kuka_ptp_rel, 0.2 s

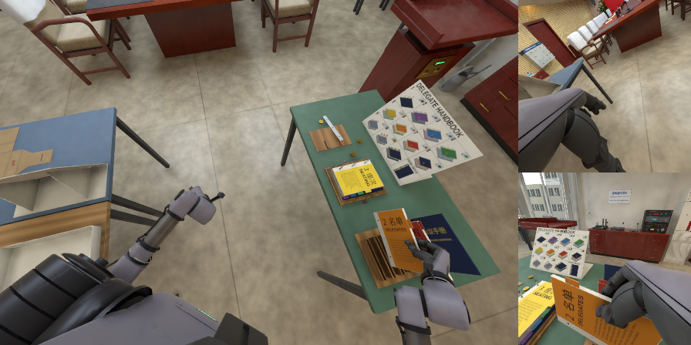R joints -23 42 116 2 -46 94, 452 -439 220, 47 31 -82, 64 -77 7, 1, tips 15 37 124, 21 54 125, 5 52 124, -11 50 122, -29 49 109. L joints -25 21 122 162 86 -96, 290 339 75, 6 -1 -100, -31 -95 -1, 96, tips 15 12 123, 26 -105 124, 5 -106 125, -16 -106 122, -40 -102 103. Torso joints 590. Base. Camera 212 25 878, 35 17 -92, 43 -90 0

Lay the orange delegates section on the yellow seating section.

R: PTP_REL {A1 8.01, A2 -7.72, A3 0.27, A4 1.68, A5 -2.92, A6 -5.61}
R: GRIP(0.0)
L: PTP_REL {A1 0.02, A2 -0.16, A3 -0.02, A4 -0.10, A5 -0.03, A6 -0.08}
